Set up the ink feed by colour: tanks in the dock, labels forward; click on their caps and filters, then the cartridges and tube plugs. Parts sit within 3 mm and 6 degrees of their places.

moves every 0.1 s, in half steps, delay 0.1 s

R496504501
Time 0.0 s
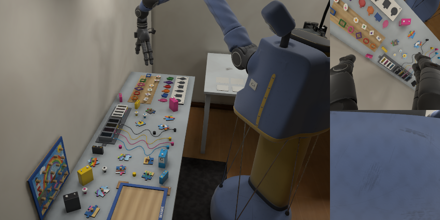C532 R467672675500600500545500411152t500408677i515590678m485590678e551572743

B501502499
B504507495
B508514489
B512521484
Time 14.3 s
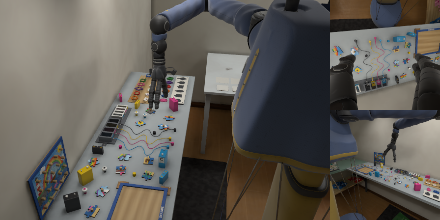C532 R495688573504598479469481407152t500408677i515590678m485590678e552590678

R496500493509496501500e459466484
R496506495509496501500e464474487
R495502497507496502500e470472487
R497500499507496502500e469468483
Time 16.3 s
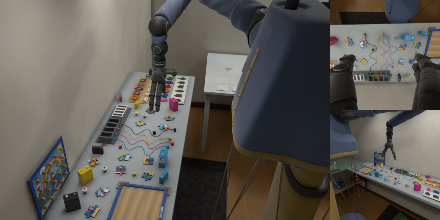C532 R494685572500600500477500403152t500408677i515590678m485590678e533570669

hold
hold
R495504504
R496506506
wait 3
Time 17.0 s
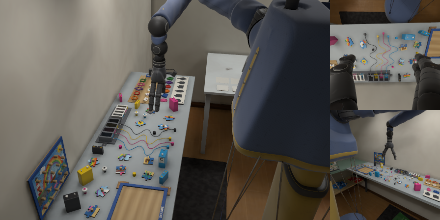C532 R494686573500600500477500403152t500408677i515590678m485590678e533570669

R499512490t500506500i500494500m500494500e477480482
R502524476502500499500t500512500i500488500m500488500e454470469
R505540454t500511500i500489500m500489500e428486455
R510554435t500510499i500490499m500490499e411512444
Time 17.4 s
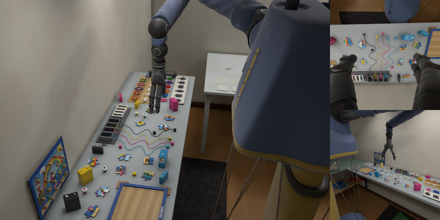C532 R494689569500600500477500403142t500417677i515581679m485581679e525567663

R512564424500498500500t500507499i500490499m500490499e402530436
R513568421t500506500i500489500m500489500e396536423
R514570423500500500500t500506500i500488500m500488500e399546420
R512572424t500507500i500488500m500488500e403552415
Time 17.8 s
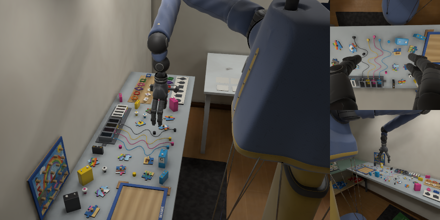C532 R497702553500600502477502403120t500426677i515569678m485569678e504575649

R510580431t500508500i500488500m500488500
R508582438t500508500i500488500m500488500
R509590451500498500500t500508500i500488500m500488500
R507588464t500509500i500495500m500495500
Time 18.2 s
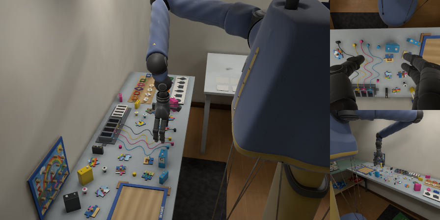C532 R500718538501600502477502403096t500435677i515554678m485554678e490591634

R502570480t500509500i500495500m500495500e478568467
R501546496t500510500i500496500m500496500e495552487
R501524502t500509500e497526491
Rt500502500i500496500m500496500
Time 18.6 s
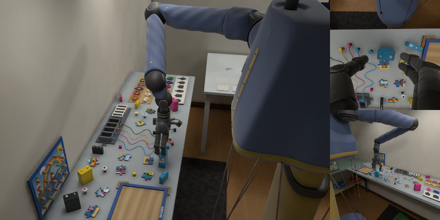C532 R500731534501600503478503403078t500447677i515547678m485547678e488601631

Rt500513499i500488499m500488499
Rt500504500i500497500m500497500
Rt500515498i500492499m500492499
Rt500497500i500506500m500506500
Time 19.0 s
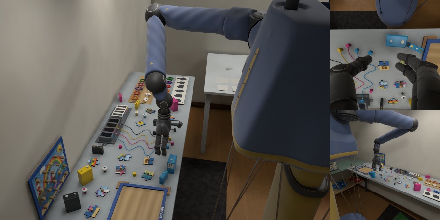C532 R500731534501600502478502403062t500455676i515540678m485540678e488601631

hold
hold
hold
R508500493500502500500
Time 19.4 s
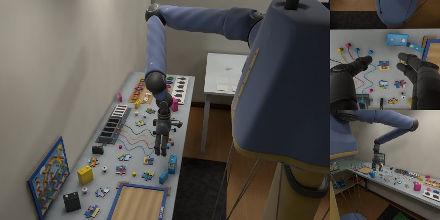C532 R500731534501600502478502403069t500454676i515545678m485545678e488601631

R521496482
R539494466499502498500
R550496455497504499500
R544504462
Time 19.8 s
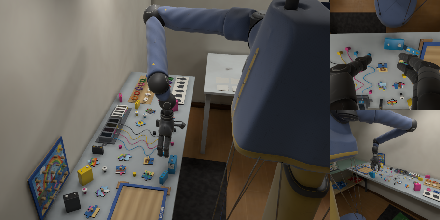C532 R506730529501600502476502403070t500453676i515545678m485545678e484604625

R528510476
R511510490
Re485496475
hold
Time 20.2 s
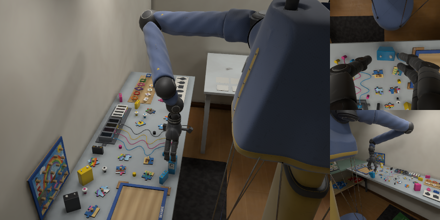C532 R512731524501600502475502403070t500453676i515545678m485545678e481606620

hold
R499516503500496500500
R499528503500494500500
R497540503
